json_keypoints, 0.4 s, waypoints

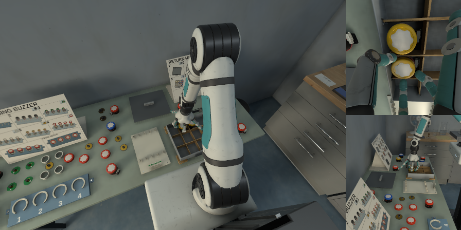R 480 -67 850, 6 1 -100, -59 80 -3, 55, tips 0 -36 147, 110 -36 131, 20 28 147, -21 29 147, -109 -36 132. Base. Camera 11 163 1687, 55 -19 -82, -33 -95 0
{"arm": {"points": [472.2, -68.8, 969.6, 502.0, -97.5, 850.8, 457.3, -37.0, 848.8], "thumb": [0.0, -35.9, 147.1], "index": [110.4, -35.8, 131.5], "middle": [20.5, 28.5, 146.7], "ring": [-21.2, 29.0, 146.7], "little": [-109.4, -35.7, 132.3]}, "base": [0.0, 0.0, 0.000]}

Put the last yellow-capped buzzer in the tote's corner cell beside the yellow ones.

{"arm": {"points": [473.1, -72.7, 992.5, 503.0, -101.5, 873.7, 458.1, -40.7, 871.7], "thumb": [0.0, -36.6, 147.1], "index": [112.4, -36.3, 129.5], "middle": [20.5, 28.7, 146.6], "ring": [-20.5, 29.4, 146.5], "little": [-112.0, -36.3, 129.3]}, "base": [0.0, 0.1, 0.000]}
